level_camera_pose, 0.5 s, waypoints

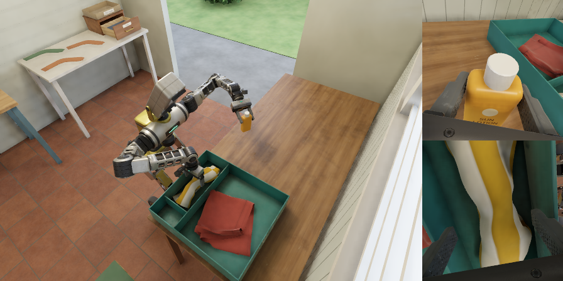R -143 1081 705, 0 100 0, -79 0 61, 96. L 155 955 1014, 30 41 -86, -94 0 -33, 60. Base. Camera 1180, -4 74 67, 100 5 0
R464770426500600500421500561096 L539739503530541414406500467060 B500500500

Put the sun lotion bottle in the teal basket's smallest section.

R461751421503600497424504564092 L539739503530541414406500467055
